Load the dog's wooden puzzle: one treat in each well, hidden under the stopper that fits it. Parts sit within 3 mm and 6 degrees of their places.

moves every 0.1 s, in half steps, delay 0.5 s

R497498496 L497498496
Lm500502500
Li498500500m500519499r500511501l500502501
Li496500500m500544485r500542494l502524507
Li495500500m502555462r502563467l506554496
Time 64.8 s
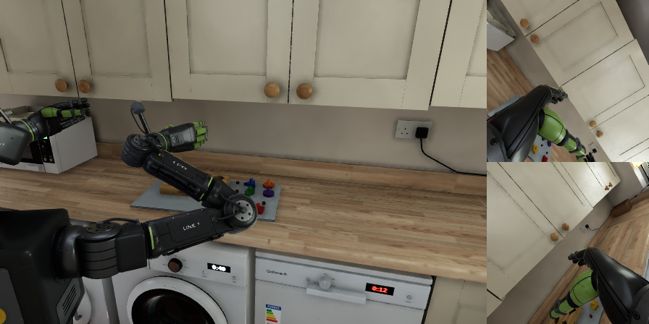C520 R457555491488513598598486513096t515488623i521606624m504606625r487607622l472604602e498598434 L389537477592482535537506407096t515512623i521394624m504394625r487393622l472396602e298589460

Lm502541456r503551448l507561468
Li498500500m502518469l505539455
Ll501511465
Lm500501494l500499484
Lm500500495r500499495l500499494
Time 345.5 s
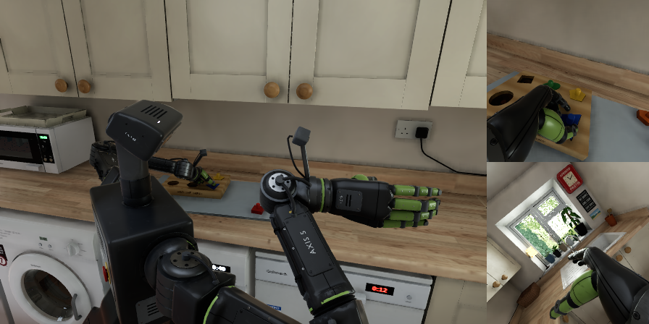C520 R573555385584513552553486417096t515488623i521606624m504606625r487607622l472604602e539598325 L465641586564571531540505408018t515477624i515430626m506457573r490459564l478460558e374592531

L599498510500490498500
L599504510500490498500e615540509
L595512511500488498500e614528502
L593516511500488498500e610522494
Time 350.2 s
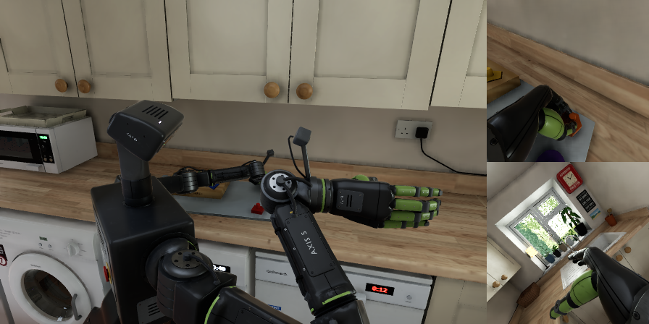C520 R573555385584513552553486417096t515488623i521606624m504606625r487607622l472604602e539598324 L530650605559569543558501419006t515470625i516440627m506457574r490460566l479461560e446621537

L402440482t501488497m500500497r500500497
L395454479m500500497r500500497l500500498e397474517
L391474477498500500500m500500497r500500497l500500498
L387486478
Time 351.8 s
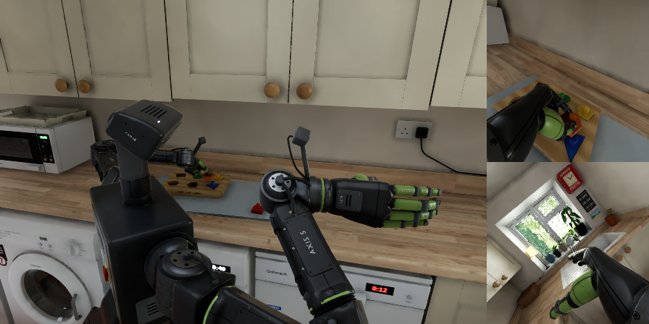C520 R573555385584513552553486417096t515488623i521606624m504606625r487607622l472604602e539598324 L456632590558569544560501420005t515469624i516442626m507455563r490459556l478459551e374592531

hold
hold
hold
hold
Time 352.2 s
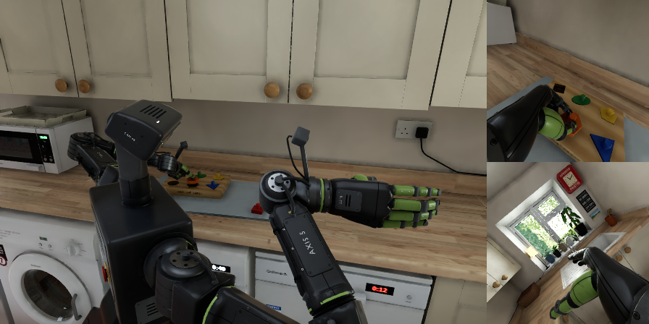C520 R573555385585513552553486417096t515488623i521606624m504606625r487607622l472604602e539598324 L441635586558569544560501420005t516469624i516442626m507455563r490457556l478459551e363580519

hold
hold
L502498500
L504498499
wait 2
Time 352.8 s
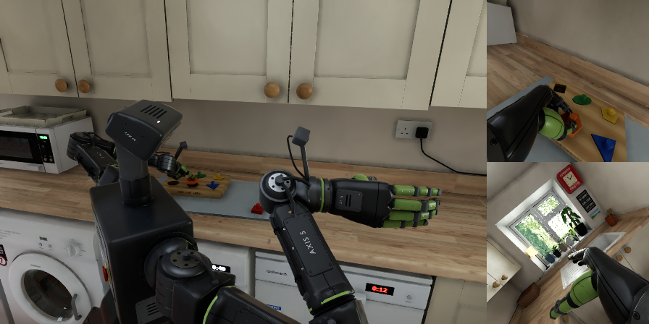C520 R573555385584513552553486417096t515488623i521606624m504606625r487607622l472604602e539598324 L441635587558569544560501420005t516469624i516442626m507455563r490457556l478459551e362580519

hold
L501506508500496500500
L501514516502492500500
L501518516
L501516508
L500508502500498500500
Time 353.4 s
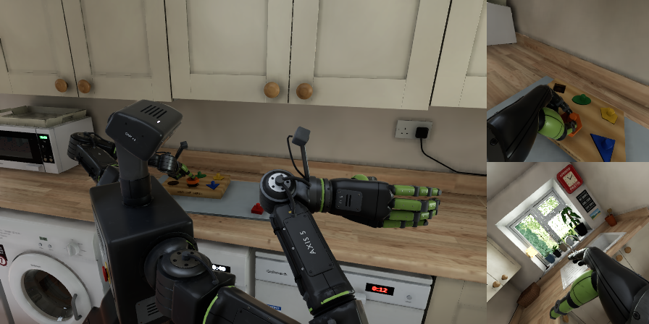C520 R573555385584513552553486417096t515488623i521606624m504606625r487607622l472604602e539598324 L442635587558569544560501420005t516469624i516442626m507455563r490457556l478459551e363580519

hold
hold
hold
hold
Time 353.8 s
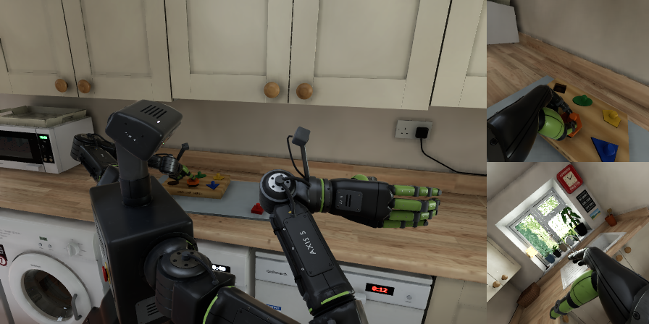C520 R573555385584513552553486417096t515488623i521606624m504606625r487607622l472604602e539598324 L442638589556569546562501422005t516469624i516442626m507455563r490457556l478459551e364582521

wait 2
L500498498500500502500t501489497i502512496
L498498498498500502500
L498500498
L498500498
L500502498
L502504498
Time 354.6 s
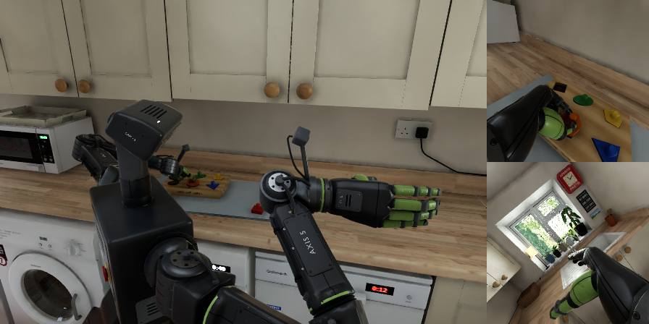C520 R573555385584513552553486417096t515488623i521606624m504606625r487607622l472604602e539598324 L441639590556569546563501422005t516469624i516442626m507455563r490457556l478459551e365583522

L502504498
L500504500
L500506500
L500508500
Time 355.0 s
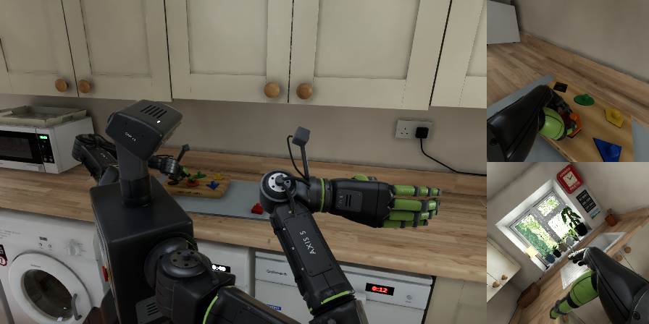C520 R573555385584513552553486417096t515488623i521606624m504606625r487607622l472604602e539598324 L441639589555569546563501422005t516469624i517442626m507455563r490457556l478459551e365583522

L500508498
L500508498
L502506498
hold
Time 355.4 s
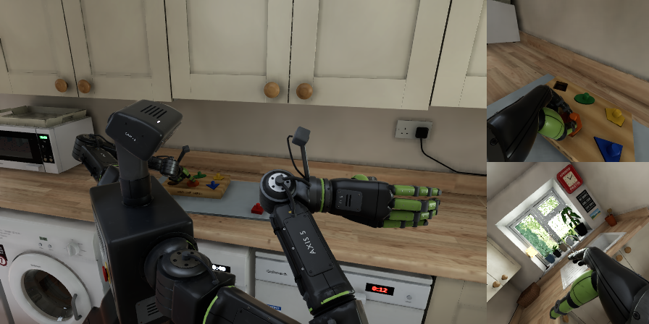C520 R573555385584513552553486417096t515488623i521606624m504606625r487607622l472604602e539598324 L441641589555570546563501422005t516469624i517442626m507455563r490457556l478459551e365583522

hold
L500502500t500492498i501510497
Lt500497499i500503499
Lt500501500i500499500
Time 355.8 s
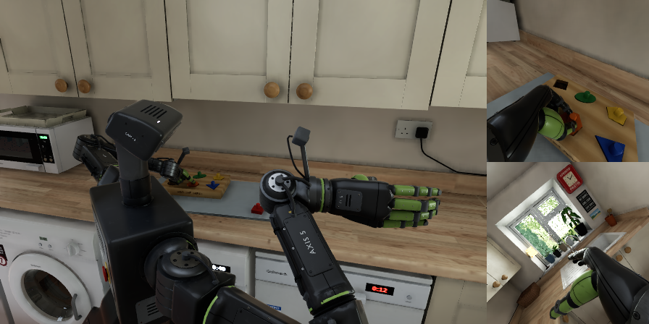C520 R573555385584513552553486417096t515488623i521606624m504606625r487607622l472604602e539598324 L441643589555570546563501422005t516469624i517442626m507455563r490457556l478459551e365583523

Lt500503500i500497500
Lt500505500i500495500
Lt500508500i499489499m500501505r500502504l500500503
Lt500504500i499492499m500501504r500501504l500501503
Lt500501500m500501509r500502507l501502506
L502494498t499501500i499497500r500500504
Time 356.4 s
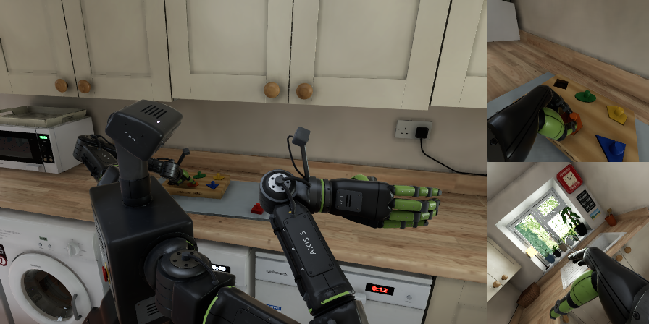C520 R573555385584513552553486417096t515488623i521606624m504606625r487607622l472604602e539598324 L441643589555569546563501422007t516470624i516441626m507455563r490457556l478459551e366583523

L508478497m500500506r500500503l500500503
L517462495r500500502l500500502
L549462490500504502500t500501500r500500502l500500502
L585470484498508502500
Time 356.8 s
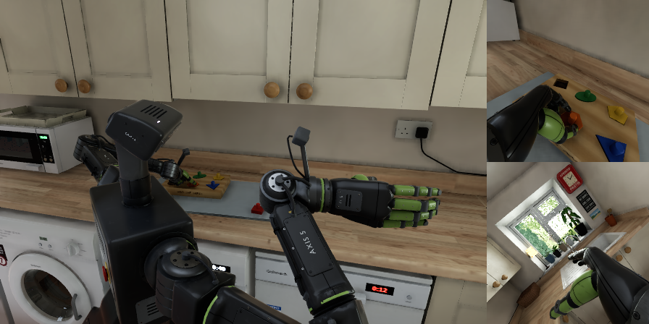C520 R573555385584513552553486417096t515488623i521606624m504606625r487607622l472604602e539598324 L441644589555570546563501422017t516477624i516432625m507456566r490458559l478459553e366584523

L607480482498510500500r500500501
L611486482500512500500r500501501
L612490480500512500500
L610492478500510500500r500501501
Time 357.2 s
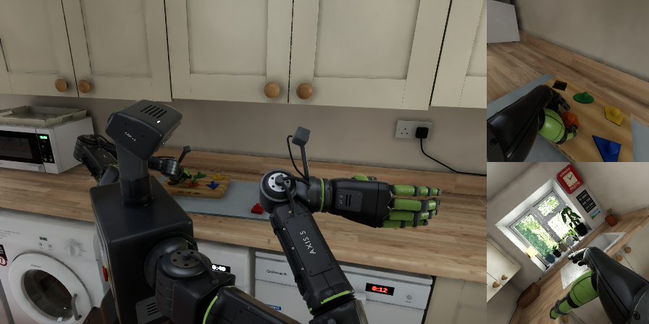C520 R573555385584513552553486417096t515488623i521606624m504606625r487607622l472604602e539598324 L443640589555569546563501422019t515477624i515429625m507457573r490459563l478460558e366583523

L608496478500510500500
L610500478500512500500
L610506478502512500500
L608512478502510500500
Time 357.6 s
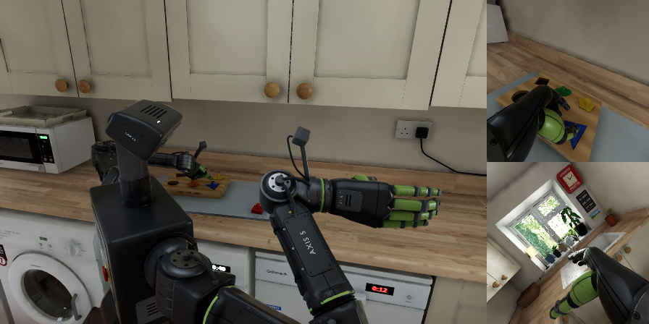C520 R573555385585513552553486417096t515488623i521606624m504606625r487607622l472604602e539598324 L463635585558570541557501418020t515478624i515429625m507457574r490459565l478461559e376594533

L606518479500510500500e594536507
L600520480500510498500e587530500
L584516482502510498500e574522496
L563514486500508500500
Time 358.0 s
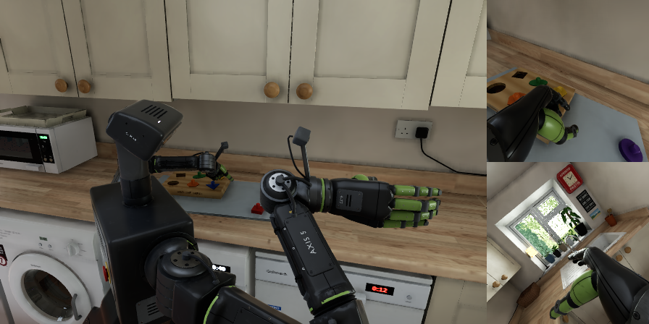C520 R573555385584513552553486417096t515488623i521606624m504606625r487607622l472604602e539598324 L487635581561571536550501414020t515478624i515429625m507457574r490460566l478461559e396608541

L533506493
hold
hold
L496498499
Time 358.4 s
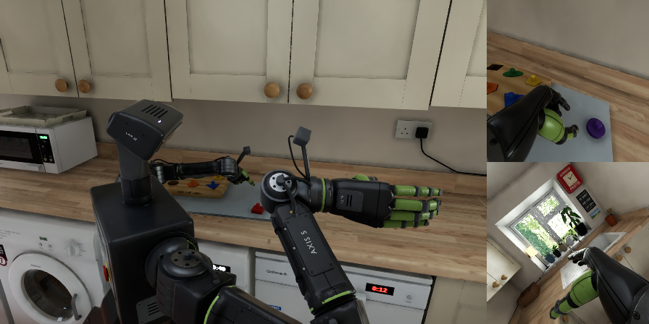C520 R573555385584513552553486417096t515488623i521606624m504606625r487607622l472604602e539598324 L511639577563571531544501410020t515478624i515429625m507457574r490460566l478461559e417617543

hold
hold
hold
hold
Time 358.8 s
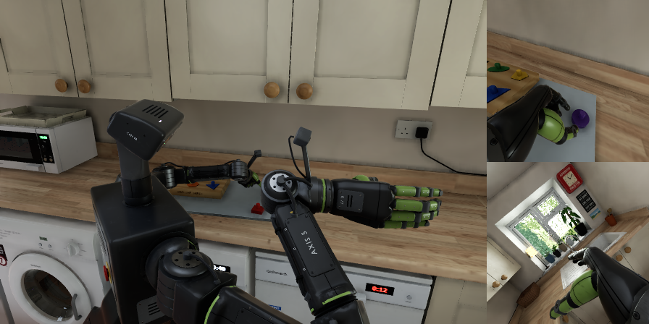C520 R573555385584513552553486417096t515488623i521606624m504606625r487607622l472604602e539598324 L520641575564571529541501409020t515478624i515429625m507457574r490460566l478461559e424619542

hold
L496498499
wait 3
L512506514
L527518530500500498500
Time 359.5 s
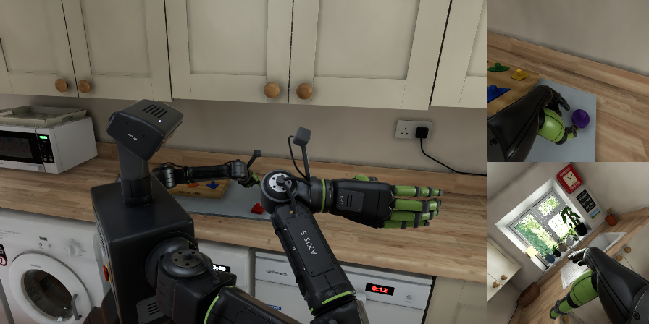C520 R573555385584513552553486417096t515488623i521606624m504606625r487607622l472604602e539598324 L519641575564571529541501409020t515478624i515429625m507457574r490460566l478461559e424619542

L534526533
L529528530502500498500
L523526518
L516522510
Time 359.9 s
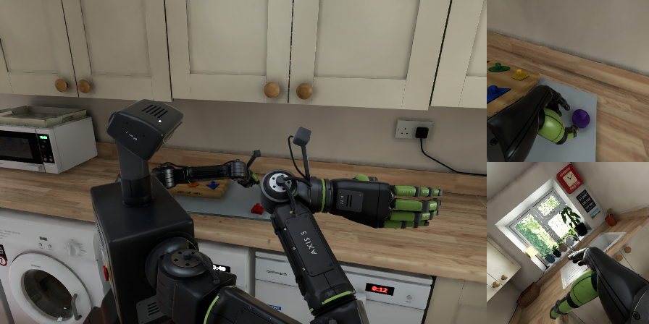C520 R573555385584513552553486417096t515488623i521606624m504606625r487607622l472604602e539598324 L519641575564571529541501409020t515478624i515429625m507457574r490460566l478461559e424619542

L507512503
hold
hold
hold
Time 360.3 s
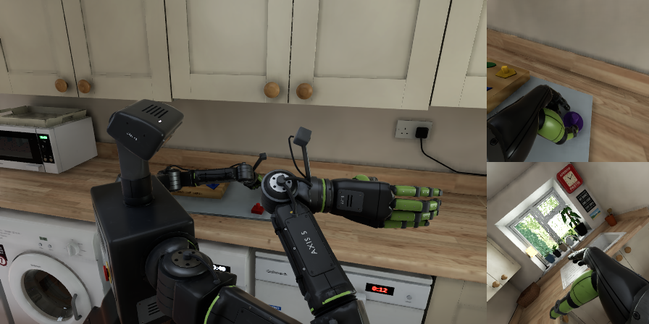C520 R573555385584513552553486417096t515488623i521606624m504606625r487607622l472604602e539598324 L526647582565570529540501409020t515478624i515429625m507457574r490460566l478461559e430621541

hold
hold
hold
L500498502t500495500i500505500
L502498502
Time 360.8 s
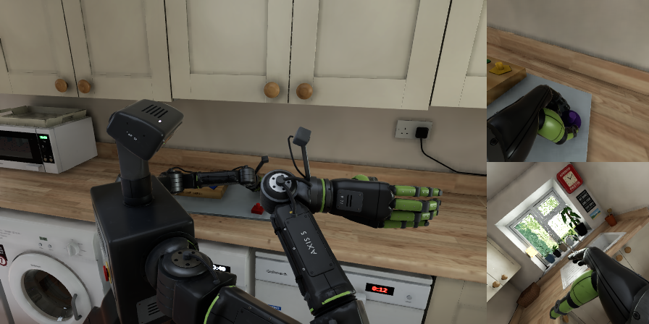C520 R573555385584513552553486417096t515488623i521606624m504606625r487607622l472604602e539598324 L528650583565570529540501409020t515478624i515429625m507457574r490460566l478461559e432623540

L502496502t500495500i500505500
L500496500t500496500i500505500
Lt500496500i500505500
Lt500496500i500505500
Lt500496500i501505500
L498494500t500496500i501505500
L494476499t500499499i500502499
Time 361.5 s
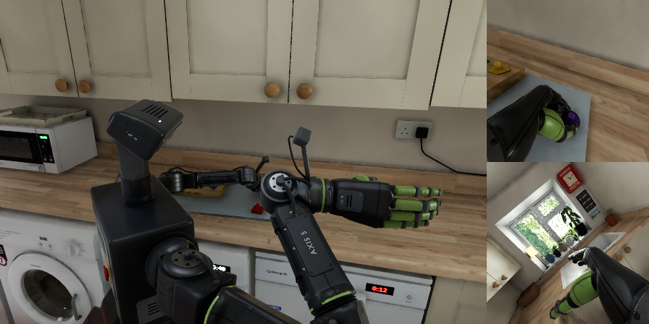C520 R573555385584513552553486417096t515488623i521606624m504606625r487607622l472604602e539598324 L529650584565570529540501409013t515473624i515433625m507457574r490460566l478461559e432623540

L486454500t500494498i500506498m500500499r500500499e491478510
L462436502500496500500t501490497i501510497m500500497r500500497l500500497e474468514
L436426502500492500500t501488497i502511497l501500497
L417426503500490500500m500500497r500500497
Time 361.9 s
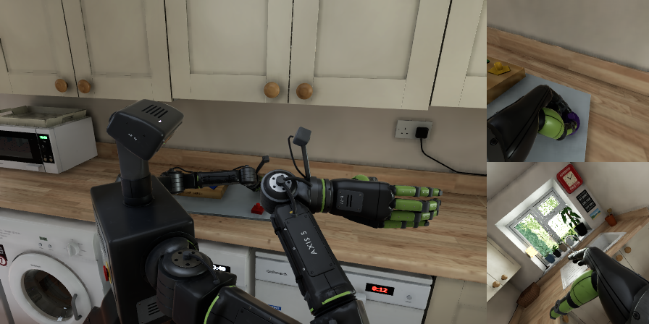C520 R573555385584513552553486417096t515488623i521606624m504606625r487607622l472604602e539598324 L529650584565570529540501409006t515469625i515438626m507456574r490460566l478461559e432623540

L408438505498490500500t501488497i502511496m500500497r500500497l501499498
L396458507498490500500m500500497l501500498
L390478508500490500500m500500497r500500497l500500498
L386490509500490500500m500500497r500500497l500500498
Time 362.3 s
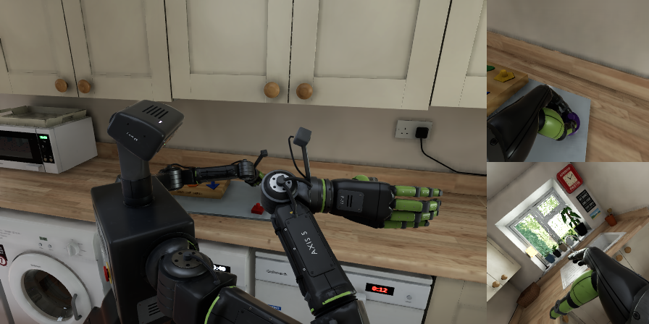C520 R573555385584513552553486417096t515488623i521606624m504606625r487607622l472604602e539598324 L525642584565570530542501409005t515468624i516440625m507456573r490460565l478460559e430619541

L386498507500492500500
L386500507500492500500m500500497r500499498l500499498
L388498506498490500500
L388496506498490500500
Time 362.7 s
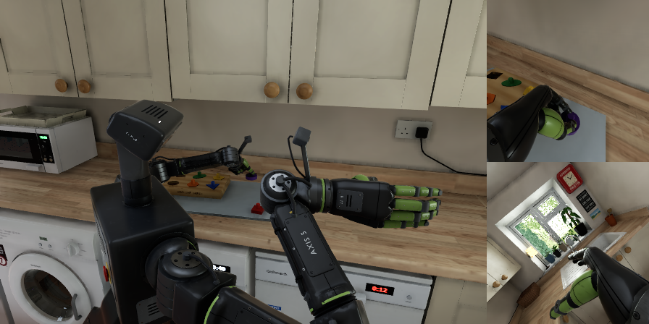C520 R573555385584513552553486417096t515488623i521606624m504606625r487607622l472604602e539598324 L506629585562570535548500412004t515468624i516440625m507456569r490460561l479460555e415613543

L388498506500490500500m500499498r500499499l500499499
L387500504500490500500e413434441
L389502504500490500500
L390506506500490500500r499499499
